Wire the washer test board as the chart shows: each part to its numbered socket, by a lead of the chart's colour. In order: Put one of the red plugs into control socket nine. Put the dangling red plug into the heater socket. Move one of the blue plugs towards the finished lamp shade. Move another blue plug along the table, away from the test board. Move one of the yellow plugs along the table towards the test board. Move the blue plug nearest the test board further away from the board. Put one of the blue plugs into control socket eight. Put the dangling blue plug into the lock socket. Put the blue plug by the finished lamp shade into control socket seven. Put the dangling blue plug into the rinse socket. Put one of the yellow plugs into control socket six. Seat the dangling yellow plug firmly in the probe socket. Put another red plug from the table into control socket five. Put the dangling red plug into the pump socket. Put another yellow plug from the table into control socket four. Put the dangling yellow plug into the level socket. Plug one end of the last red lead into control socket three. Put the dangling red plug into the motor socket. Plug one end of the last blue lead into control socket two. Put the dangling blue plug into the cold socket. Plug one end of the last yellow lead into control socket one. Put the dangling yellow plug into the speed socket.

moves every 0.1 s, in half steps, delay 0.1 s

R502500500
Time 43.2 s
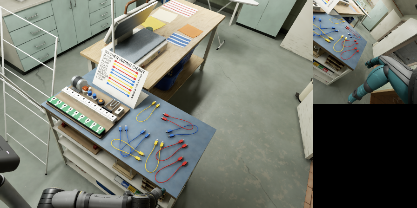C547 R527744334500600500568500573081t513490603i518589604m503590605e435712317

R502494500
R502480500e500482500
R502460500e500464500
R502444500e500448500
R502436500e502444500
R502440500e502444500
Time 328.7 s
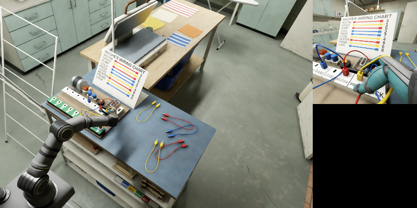C547 R452791491440570538555501584045t513510605i518568606m503568606e416725402

R490482459
R489482461i499499499
R491484464
R494484470i500495499
R498484477i500492500
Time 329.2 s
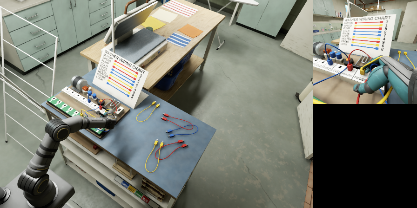C547 R449789485440570538554502584048t513510605i517575605m503568606e413719398

Ri500489500
Ri501487500
Ri501485500
Ri501483499m500500499
Ri501482499
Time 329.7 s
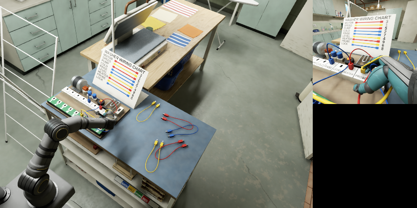C547 R448789483439570537554502584049t513510605i517576605m503568606e413718397

R504488489i501481499
Ri501481498
R507492493501500494500i501480498
R511496498496500489500i501479498
R514500503491500484500i501478498m500500501
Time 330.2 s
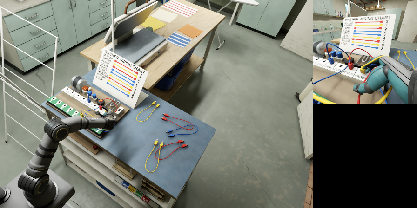C547 R448789483440571537554502584048t513510605i518573605m503568605e413718397

R515504507487500483500i500479497
R515510509485500483500i499481496
R515514507483500484500i498483496
R510508502477498491500
R503504496474496499500i499500501
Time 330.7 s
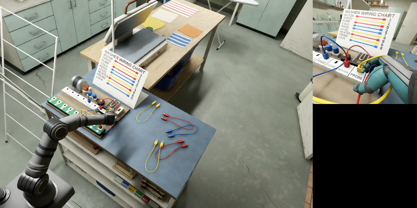C547 R451791485448581529554505584037t513510605i518552602m503568606e411720400

R494500489470496508500i499505502
R491498484469496512500i499508502
R491496482471496513500i500509502
R491496482473496511500i500509501
R495498485482498509500i500508501
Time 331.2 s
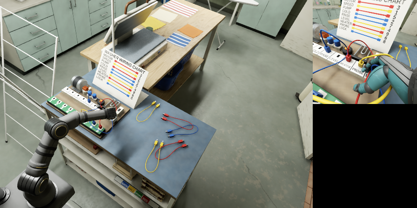C547 R450791482444582511551524583042t513511605i517561605m504570606e410723403

Ri500507500m499498499
R499502494495500503500i500505500m499497499
Ri500504500m499496500
hold
Ri500501500m498496500
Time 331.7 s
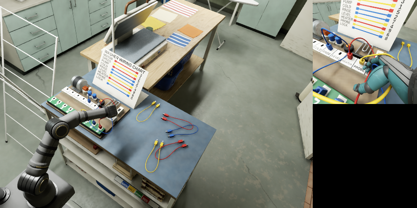C547 R449790481442581505549530582047t513511605i518570605m504570605e410725404

Rm498496500
Rt500501500m499498500
Rt500506499i500497500
Rt500510499i500494500m500497500
Rt500511499i500492500m500496500
Rt500509499i500493500m499494500
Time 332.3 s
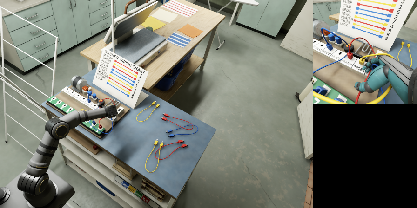C547 R449790481442581505549530582038t513518604i518566605m504569605e410725404

Rt500507499i500494499m499493499
Rt500506499i500495499m499492499
R497502495499500504500t500505499i500495499m499492499
R489502494500500508500
R481502492502498511500t500503500i500497500m499493500
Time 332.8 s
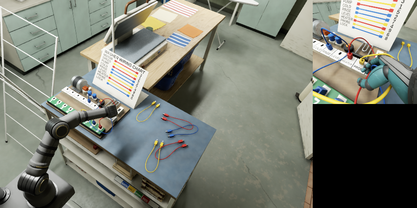C547 R449790481441581505549531582020t513528603i518557604m504564604e410725404

R473502491503498515500t500503500i500497500
R469502492503496517500m500494500
R469500494503496517500t500503499i500497499m500495499
R468500496503498517500t500503499i500497499m500495499
R466498497505500517500
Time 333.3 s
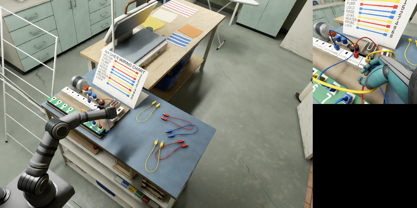C547 R444791480434575504544534583011t513532602i518553604m504557604e411724404

R470498498503502515500t499495503i500500502m500503501
R478498498
Ri500499501
Rt500502499i500499499m500497500
Rt501500500i500499500m500499500
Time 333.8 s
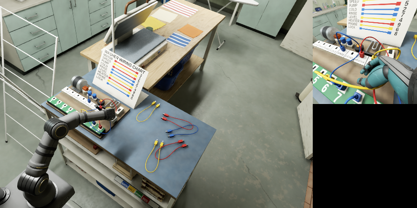C547 R439790480428569506541536584015t512527605i518552605m504559605e410723403

Rt500499500m500496500
Rm500496500
R502496500t500499500m500496500
R499490504t500501500i500499500m500501500
R498480508t500506499i500496499m500500499
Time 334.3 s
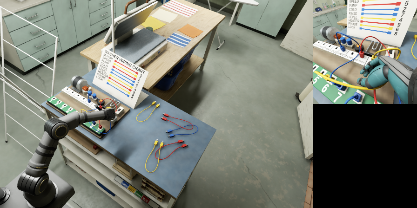C547 R439790480428569506542536584012t513527604i518551605m504553605e410723403

R498470510t500500501i500499500m500497500
R498460512t500498500i500501500m500497500
R498448510
R498438508
R500430502
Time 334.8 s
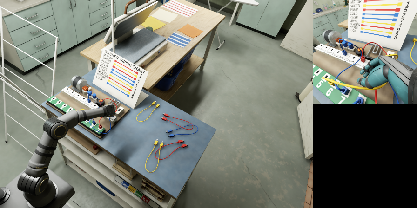C547 R438783482428569506542536584011t513528604i518551605m504552605e409722403

R500430500
R498436498
R498448498
R500466498
R502480500
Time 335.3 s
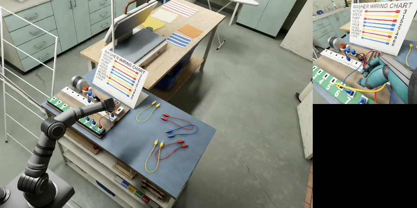C547 R438771482428569506542536584012t513527604i518551605m504552605e408719400

hold
hold
hold
R504498503515500505500t500498500i500502500m500502500
R509496508531502508500t500493500i500508500m500507500
R514494511551506512500t500490500i500510500m500510500
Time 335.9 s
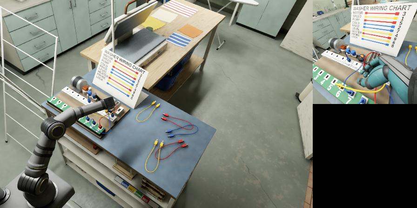C547 R438769482428569507541535584012t513527604i518551605m504552605e408719400

R518492514561510512500
R519490516567518511500
R519488518570524508500
R517486520568534505500
R515488519565540502500
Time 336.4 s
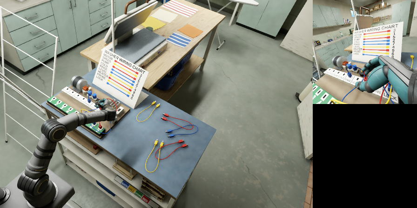C547 R441767486425555538546503589032t513517604i518561605m504562605e411715395

R513486519559550501500
R511486516553556500500
R509486516545562499500
R506488513537568497500
R504490511529572498500
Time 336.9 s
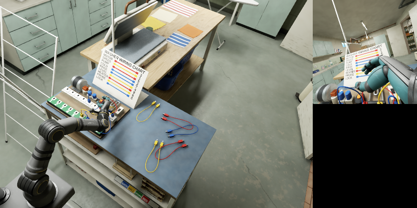C547 R444763492445530577572471563032t513517604i518561605m504562605e410712392

R500492508520576500500
R499496504511576504500
R498500502505578507500
R496506497496576511500
R495512495491576517500
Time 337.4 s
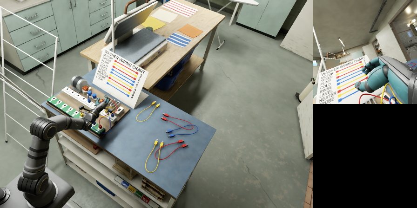C547 R445761494490518598592465516032t513517604i518561605m504562605e401711393

R493518493483572523500
R494524491478568530500
R492532488472562537500
R495540485467556542500
R495550483464548546500
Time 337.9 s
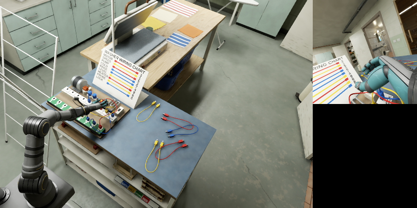C547 R446766492534531589594478472032t513517604i518561605m504562605e393712396

R495556483464540546500
R495554485469530543500
R496548487475520534500
R500534492483512525500
R501522494489508516500
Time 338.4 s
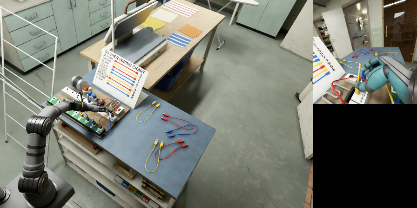C547 R445777488542560568587496450032t513517604i518561605m504562605e395715399

R503510496
hold
hold
hold
R504514501
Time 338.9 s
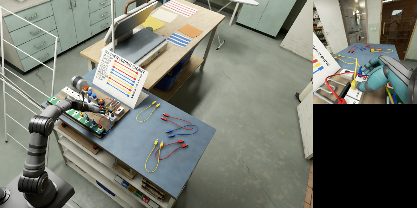C547 R445780487539566563585500447032t513517604i518561605m504562605e396716400

R509528506
R512544511
R516550513
R517548518500502500500
R517542518
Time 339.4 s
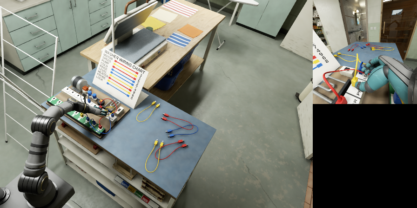C547 R446787489540567563585500447032t513517604i518561605m504562605e396719403

R517532520
R515524519
R513518517
R511514514
hold
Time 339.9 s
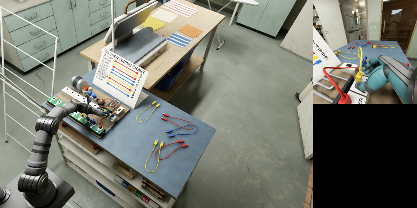C547 R449793493540567563584500446032t513517604i518561605m504562605e398725408

R505504505
hold
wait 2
Rt500503500i500498500m500498500
Rt500505500i500496500m500496500
Ri500496500
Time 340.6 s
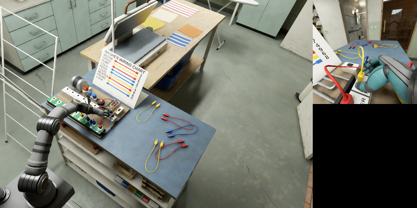C547 R450794494540567563584500446031t513517604i518561605m504562605e398727409

Rt500504500i500496500m500496500
Rt500503500i500496500m500496500
Rt500503500i500496500m500496500
Rt500503500i500495500m500496500
Rt500503500i500495500m500496500
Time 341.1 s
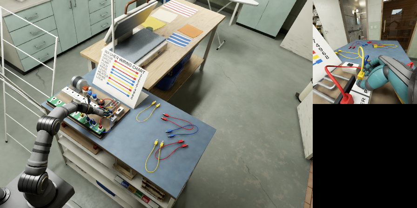C547 R450794494540567563584500446019t513523604i518555605m504555605e398727409

Rt500499500i500495500m500496500
Ri501500500m500496500
Ri500501500m500496500
Rt500502500i500498500m499500500
Rt501509498i499493498m500499499
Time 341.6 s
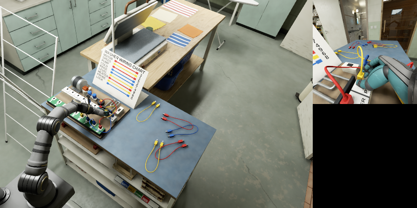C547 R450794494540567563584500446016t513523604i518552606m504550605e398727409

Rt501515496i499489496m500496498
Rt501519494i499487495m500494497
hold
Rm500495498
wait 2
R504500503t503527489i499482492m501492497
R505500505t504534483i499476488m501489495
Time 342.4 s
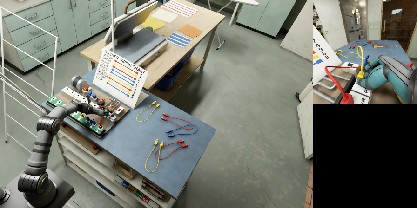C547 R450794494540567563584500446012t513525604i517549605m503550605e398727409

R505506507t505535482m501488495
R503512507i500475488e495510507
R501518506m500487494e492512509
R499524506t504535481i499474487m500487494
R498528508
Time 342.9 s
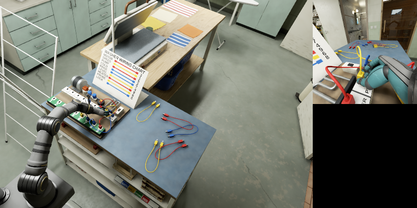C547 R450794494540566563584500446010t514527604i517550606m503550605e398728410

R496532507
R496530509
R496524509
R498524508
R501522506
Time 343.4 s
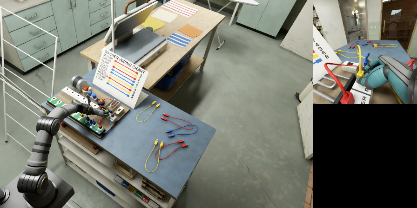C547 R450795494541566563584499446010t515527604i518550606m502549604e397729411

R503518507
R503512505
R503504505
R504500503
R504498503
hold
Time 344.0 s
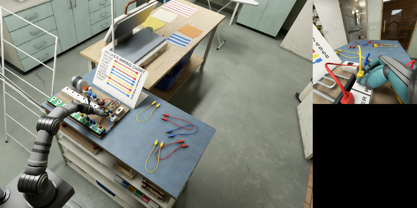C547 R450795494540567563584499446010t514527604i518550606m502549604e398728410

hold
hold
R501510504
R499520506
R496528507
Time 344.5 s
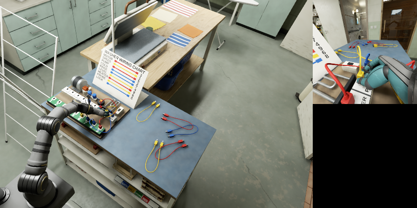C547 R450795495540567563584500446010t514527604i517550606m502549604e398728410

R496536511
R493536513
R493536513497498504500
R496536511
R498534508
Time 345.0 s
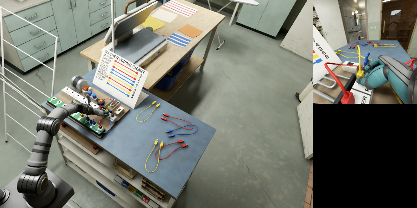C547 R450796495542566563584499446010t515527604i518550606m503549603e397730411

R501526506
R501516506
R502506502
R504498501
R504498501
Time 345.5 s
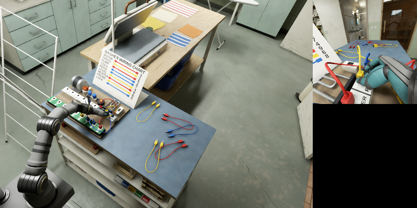C547 R450795495540567563584499446010t515527604i518550606m502549604e398729411

R504498501
hold
hold
Rt503534483i499474487
Rt502526489i499481491m502492497
Rt500507498i500498498m501503500
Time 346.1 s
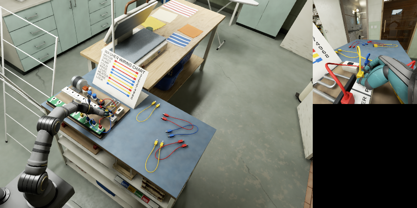C547 R450795495540567562584500446010t514527604i518550606m502549604e398728410

Rt499493500i500509499m501511500
Rt499491500i498511499m500512500
Rt499491500i499511500m501510501
Rt499495500i499505500m500504500
Rt500499500i500501500m500501500
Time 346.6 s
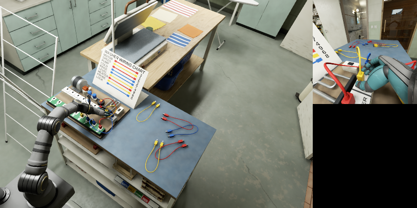C547 R450795495540567563585500447030t513518604i518561605m504561605e398728410

hold
Rm500500501
R500498498
R496492491
R491484482
R485470473
R482458466
R479440463
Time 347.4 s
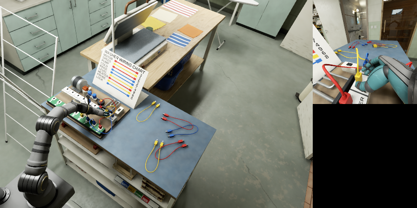C547 R449793493540567563585500447030t513518604i518561605m503561606e397725408

R479424463i500500501
R481406464
R482398466500500498500
R490400467497496493500
R499412471494490487500i500500499
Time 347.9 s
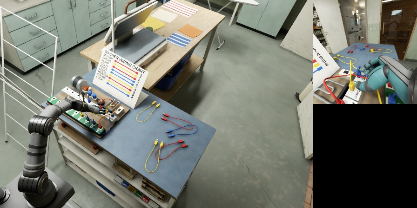C547 R445778486540567563585500447031t513518604i518561606m503561606e396714399

R519440475490478476500
R535468476486468467500
R549494477482458458500
R558508475478452455500
R560516473474448456500
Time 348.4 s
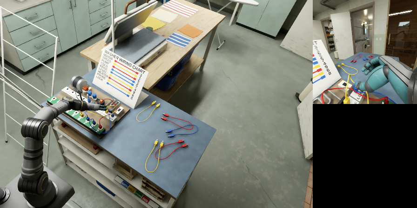C547 R448766481541564565590482461030t513518604i518561605m503561606e395707390

R561522471472446458500
R561522467469446459500
R562524465467444461500
R559524461464444464500
R557526460462446466500
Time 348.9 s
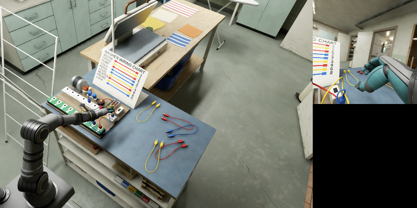C547 R460770475536565566587451502031t513518604i518561605m503561606e398705385

R553524457462448466500
R549522459463452468500
R540518463468458475500
R530514469475468481500
R520510480482478486500
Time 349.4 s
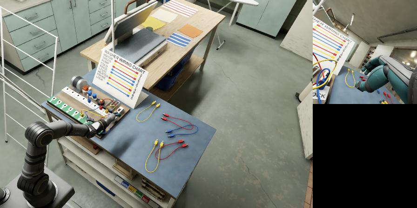C547 R470775466530575560566439543031t513518604i518561605m503561606e404704381

R514506489489486492500
hold
R504500499496496497500
hold
hold
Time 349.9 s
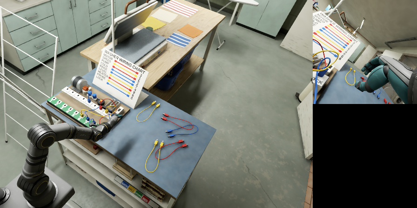C547 R473776464528578556557439555031t513518604i518561605m503561606e407704380

hold
hold
B505495500
B513487500
B522478499
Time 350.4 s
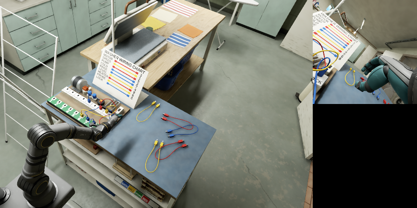C547 R474776464529578556556439556031t513518604i518561605m503561606e407704380

B531470498
B538462498
R504502501 B544457498
B548453498
B550452498
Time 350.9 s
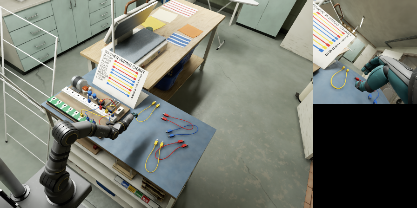C547 R499776469529578556557439555031t513518604i518561605m503561606e429704385

B549452498
B546455498
B541459499
B535465499
B527473499
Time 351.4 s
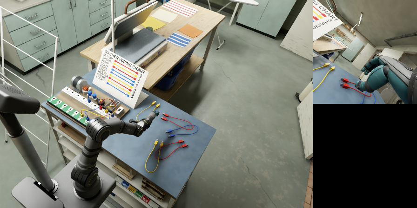C547 R532777476529578556557439555031t513518604i518561605m503561606e461704393

B518482499
B509492500
hold
hold
hold
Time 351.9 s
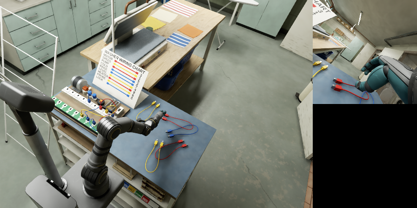C547 R540776478529578556557439555031t513518604i518561605m503561606e473704395

hold
R522510494491488494500
R540520485480474486500
R564532474470460478500
R576538466463450472500
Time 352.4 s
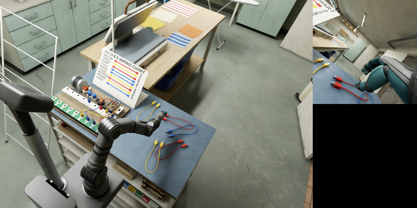C547 R544778477528580553550440563031t513518604i518561605m503561606e475705396

R581540459459444470500
R580540455459438468500
R579538450459436470500
R574538445459434472500
R570534442456434473500
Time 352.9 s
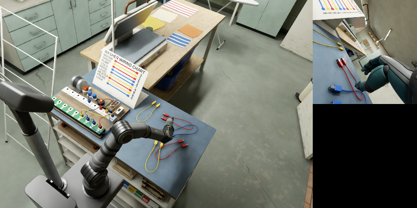C547 R559786469527587542507455589031t513518604i518561605m503561606e488711397

R566534442456434475500
R562530443456438477500
R555526446455442479500
R544520454461452482500
R534516464468464486500
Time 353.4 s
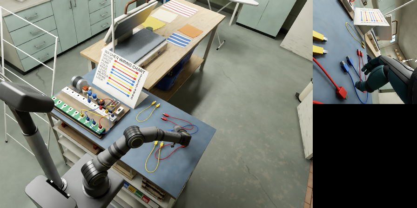C547 R572792457527593526461485591031t513518604i518561605m503561606e501724400

R521510476477476491500
R513506484487486495500
R508502491493492496500
hold
hold
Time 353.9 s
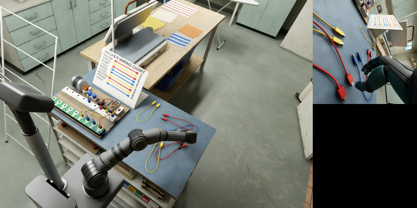C547 R576794452529594518448500585031t513518604i518561605m503561606e506732401

hold
hold
hold
hold
R498500502
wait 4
R500518510500514500500
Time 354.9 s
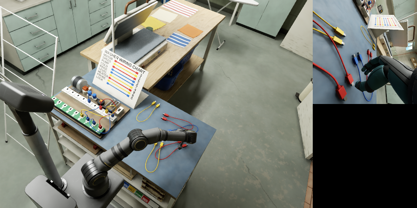C547 R576794452529594518448500585031t513518604i518561605m503561606e506732401

R502536519500526500500
R501556525500532500500
R502560523500530500500
R499556514500520500500
R499546506
